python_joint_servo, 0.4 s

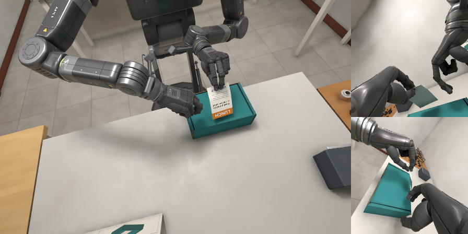R joints 72 38 -81 101 85 -48 -16, 451 -25 940, 3 10 -99, 28 95 11, 46, tips 15 16 124, 23 77 125, 6 78 125, -10 40 66, -22 39 59. L joints 4 17 -50 128 114 70 -112, 418 93 988, 81 9 -58, -56 -19 -81, 0, tips 17 -41 124, 24 -50 125, 7 -52 125, -10 -43 56, -22 -42 51. Torso joints 335. Base. Camera 763 -57 1467, -49 -1 -87, 19 97 -12
right.servo_j([1.256, 0.656, -1.422, 1.762, 1.488, -0.831, -0.273])
right.gripper.move(0.046)
right.move_thumb(0.015, 0.016, 0.124)
right.move_index(0.023, 0.077, 0.125)
right.move_middle(0.006, 0.078, 0.125)
right.move_ring(-0.010, 0.040, 0.066)
right.move_little(-0.022, 0.039, 0.059)
left.servo_j([0.066, 0.298, -0.871, 2.241, 1.983, 1.217, -1.949])
left.gripper.move(0.000)
left.move_thumb(0.017, -0.041, 0.124)
left.move_index(0.024, -0.050, 0.125)
left.move_middle(0.007, -0.052, 0.125)
left.move_ring(-0.010, -0.043, 0.056)
left.move_little(-0.022, -0.042, 0.051)
torso.move(0.335)
base.move(0.000, 0.000, 0.000)

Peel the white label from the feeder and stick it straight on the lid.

right.servo_j([1.255, 0.656, -1.423, 1.764, 1.485, -0.829, -0.270])
right.move_middle(0.007, 0.077, 0.125)
right.move_ring(-0.010, 0.040, 0.067)
right.move_little(-0.021, 0.039, 0.060)
left.servo_j([0.051, 0.338, -0.881, 2.242, 1.983, 1.187, -1.931])
left.move_thumb(0.021, -0.068, 0.111)
left.move_index(0.018, -0.033, 0.116)
left.move_middle(0.005, -0.039, 0.117)
left.move_little(-0.021, -0.042, 0.052)
